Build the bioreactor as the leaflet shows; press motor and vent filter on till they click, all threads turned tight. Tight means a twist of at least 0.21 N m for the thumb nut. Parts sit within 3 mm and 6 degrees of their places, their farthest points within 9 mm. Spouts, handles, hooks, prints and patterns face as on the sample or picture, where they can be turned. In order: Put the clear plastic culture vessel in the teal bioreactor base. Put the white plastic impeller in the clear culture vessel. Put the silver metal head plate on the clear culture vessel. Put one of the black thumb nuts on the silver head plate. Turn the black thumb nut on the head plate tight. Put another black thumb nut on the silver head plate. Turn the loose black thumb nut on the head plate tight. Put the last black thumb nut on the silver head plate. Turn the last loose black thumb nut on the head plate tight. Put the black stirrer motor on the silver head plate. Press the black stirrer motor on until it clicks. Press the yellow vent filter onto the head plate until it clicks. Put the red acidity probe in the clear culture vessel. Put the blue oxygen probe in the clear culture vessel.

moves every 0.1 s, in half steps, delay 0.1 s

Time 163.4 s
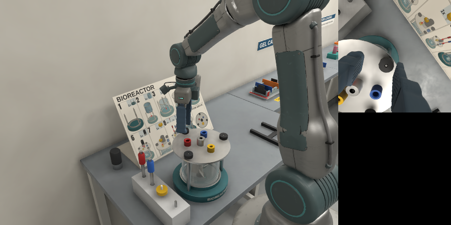C530 R510624447499600501523500597052e557512378

R458492498500446498500
R435496498500434500500
R416502496500426500500
R406506495500424500500
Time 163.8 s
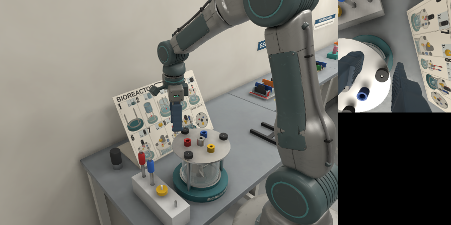C530 R499623447500600500484500599052e553514380

R402514499500426502500
R401520499499428502500
R403528500501428503500
R405536502500430503500
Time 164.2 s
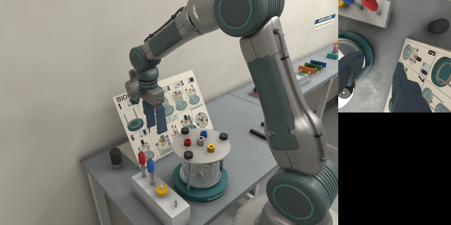C530 R475628447501600500429500570052e537521388

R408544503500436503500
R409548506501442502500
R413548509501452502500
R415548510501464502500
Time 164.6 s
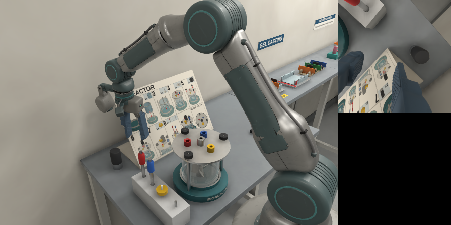C530 R455638448501600500405501533052e522531395

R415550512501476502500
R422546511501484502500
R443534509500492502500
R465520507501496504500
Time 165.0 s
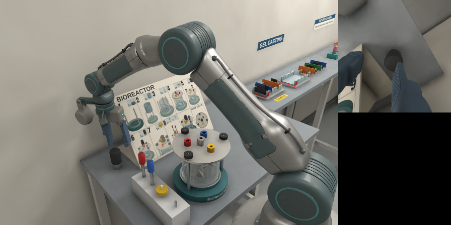C530 R438648450501600500402501519052e509544400

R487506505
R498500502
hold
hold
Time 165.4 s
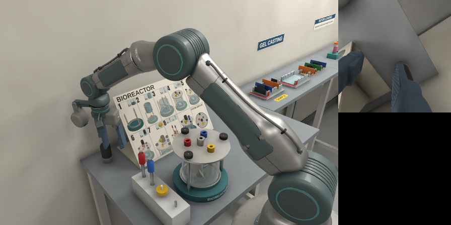C530 R436650451500600501402500518052e508546400

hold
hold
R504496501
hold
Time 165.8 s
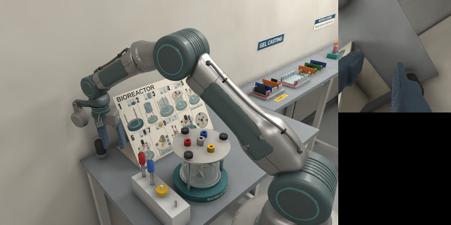C530 R436650451499600501402499518052e508546400

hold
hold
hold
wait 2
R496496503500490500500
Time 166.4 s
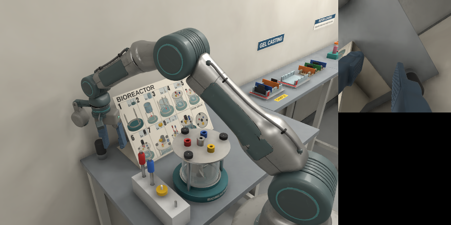C530 R436649451499600501402499518052e508546400

R489494504502478500500
R477494508506458499500
R467494512508440501500
R462498516512432502500
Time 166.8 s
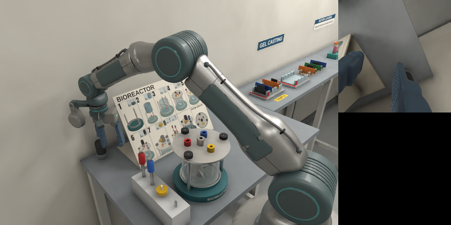C530 R432649452500600503400500495052e505549401

R463500520514430504500
R465500526513430505500
R467498528512434507500
R476498523509450508500
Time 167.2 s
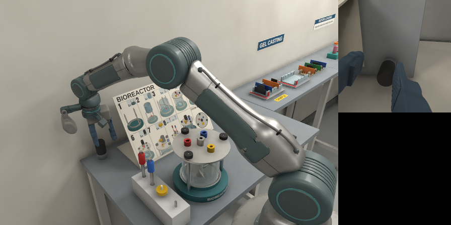C530 R423649457493599511416500445052e503552401

R484496515505470506500
R493494508503486503500
R500496503501496501500
hold
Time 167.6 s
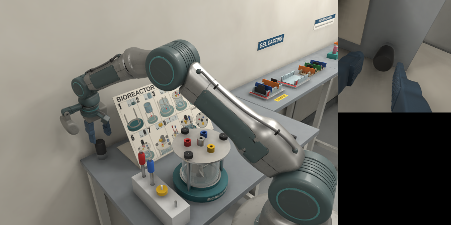C530 R420649460488598513429500429052e502553402

hold
R501508501
R500522503
R497536506
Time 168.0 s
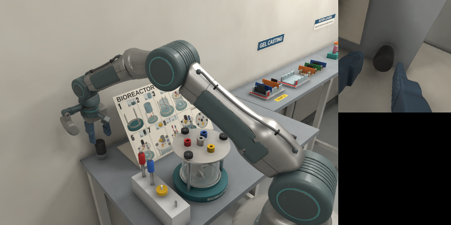C530 R420651460488598513429500430052e502553402

R497542506
R499542504
R499534504
R501522504
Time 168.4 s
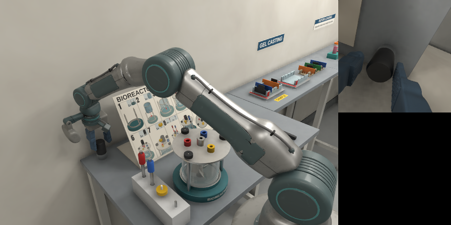C530 R419661462488598513429500430052e499559404

R504512504
R506504503
hold
hold
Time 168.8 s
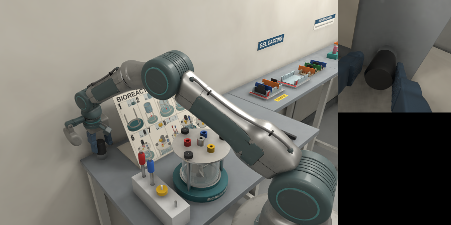C530 R419663463488598513429500430052e499560405

R501498499500500500460
R501498499500500500460
R503496500500500500460
R503496500501500501460
R503496500501500501490
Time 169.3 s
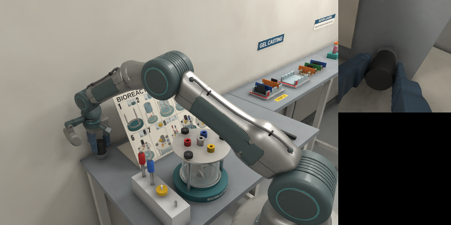C530 R419663463488598513429500430040e499560405

R503496500500500500490
R504488499500500500490
R506472497
R507456493
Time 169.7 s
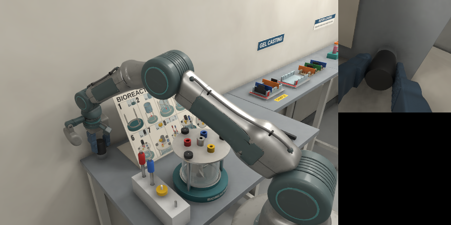C530 R419661462487598513429500430040e500559405

R508452491
R507462496
hold
hold
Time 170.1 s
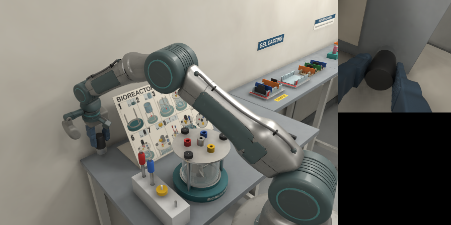C530 R420654461487598513429500430040e501555403

R503496500
hold
hold
R510486493
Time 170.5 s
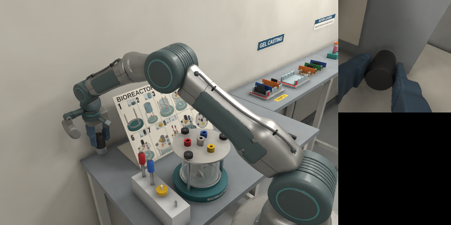C530 R420654461487598513429500430040e502555403

R520474486
R535454476
R549436467
R562426463
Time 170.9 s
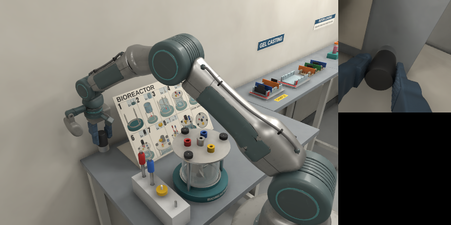C530 R425648458487598513429500430040e505549401

R568424460499502499500
R570424463
R573424465
R576426468
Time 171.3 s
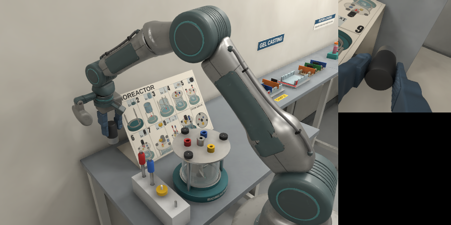C530 R441630449487598513428500430040e522529390

R579426468499502499500
R580428472
R583432474
R586436474
